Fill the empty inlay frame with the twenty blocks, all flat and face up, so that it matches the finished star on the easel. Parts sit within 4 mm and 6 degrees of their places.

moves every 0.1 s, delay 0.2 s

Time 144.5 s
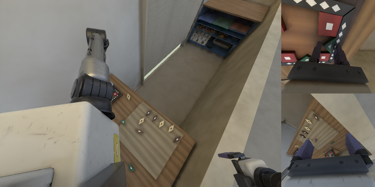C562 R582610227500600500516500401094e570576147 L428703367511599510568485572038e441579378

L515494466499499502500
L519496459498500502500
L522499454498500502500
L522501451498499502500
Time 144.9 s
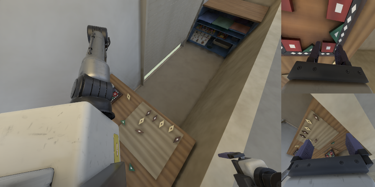C562 R582610227500600500516500401094e570576147 L433700355509599509568487572044e442579378

L522501450498499502500
L522500451498500501500
L522500452498500501500
L522500452497499502500
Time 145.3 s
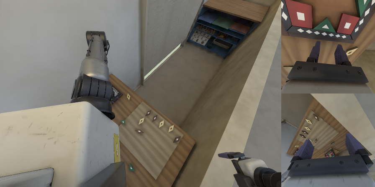C562 R582610227500600500516500401094e570576147 L443700334506600507567491573044e437587376

L523500451497499502500
L523500451498499502500
L522501452498500502500e494543480
L520502456498500501500e497541479
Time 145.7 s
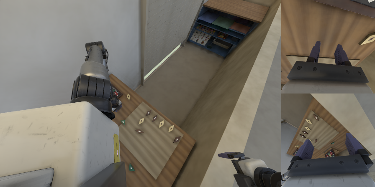C562 R582610227500600500516500401094e570576147 L452700313503600503567495574044e432603370

L517503462499499501500
L513505470499499501500
L510506478499500501500
L507505486499500501500
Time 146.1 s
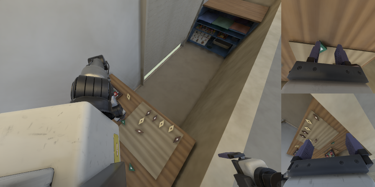C562 R582610227500600500516500401094e570576147 L460701295501600501566498575044e431619361

L504504492
L501502496
hold
hold
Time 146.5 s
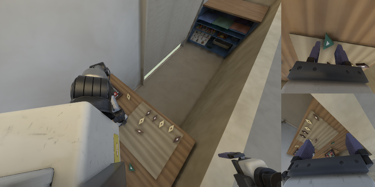C562 R582610227500600500516500401094e570576147 L463703290500600500566500575044e431624357

hold
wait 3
L501507503
L502513505
L502513503
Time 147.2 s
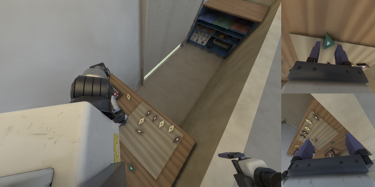C562 R582610227500600500516500401094e570576147 L463704290500600500566500575044e431624357

L500509501
L499506500
L500504500
hold
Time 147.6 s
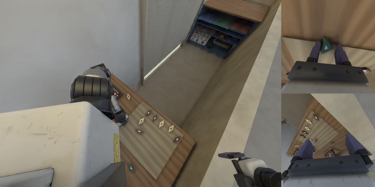C562 R582610227500600500516500401094e570576147 L463709291500600500566500575044e431625356

hold
L499500500500500500460
L499500500500500500460
L500500500500500500460
hold
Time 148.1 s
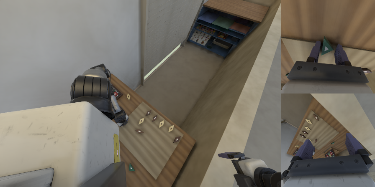C562 R582610227500600500516500401094e570576147 L463709291500600500566500575040e431625356

L500500501500500500464
hold
hold
hold
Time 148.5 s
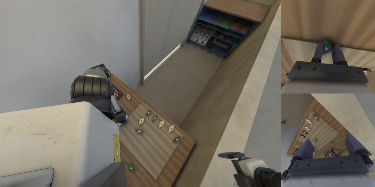C562 R582610227500600500516500401094e570576147 L463709291500600500566500575030e431625356

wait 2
L500493500
L499486500
L495483505
L490485511
L482487518
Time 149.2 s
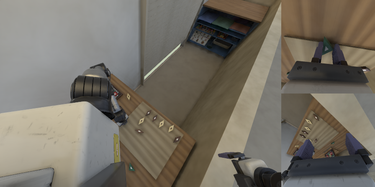C562 R582610227500600500516500401094e570576147 L462704292500600500566500575030e431622358

L475489524500501500500
L470493530
L467497533
L465500534
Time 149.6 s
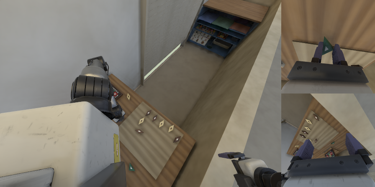C562 R582610227500600500516500401094e570576147 L452700302500600500567500574030e430609366

L465500534500501500500
L465500534
L465500535
L465500535
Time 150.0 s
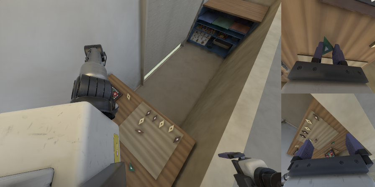C562 R582610227500600500516500401094e570576147 L437700316500600500567500574030e432594373

L465500535500501500500
L465500534
L465500534
L469502531
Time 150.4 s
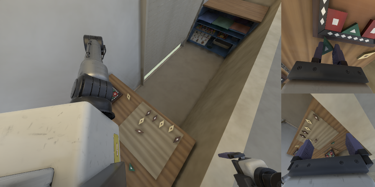C562 R582610227500600500516500401094e570576147 L422700332501600500568500573030e434586375

L473504527501501501500
L478506521e501502500
L484507515500500500500e499504499
L491506511
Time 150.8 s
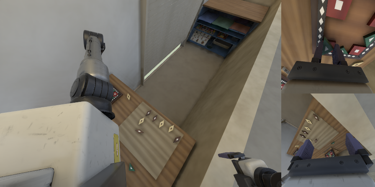C562 R582610227500600500516500401094e570576147 L410701343500600500569500573030e434584376

L492503506
L497502503
hold
hold
